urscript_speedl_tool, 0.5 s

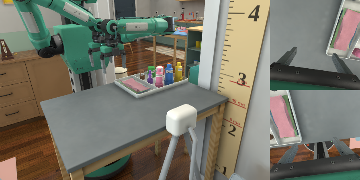R -207 310 1097, 2 100 1, -83 2 -55, 105. L -122 310 974, 1 100 1, 83 -2 56, 105. Base. Camera 489, -2 41 91, 100 5 0

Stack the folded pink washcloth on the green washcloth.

speedl(in_tool([-0.002, 0.035, -0.018, -0.05, 0.00, 0.00]), a=5) # right
rq_move(1) # right
speedl(in_tool([0.003, -0.035, -0.016, 0.02, 0.00, 0.00]), a=5) # left
rq_move(1) # left
set_base([0.000, 0.000, 0.000])
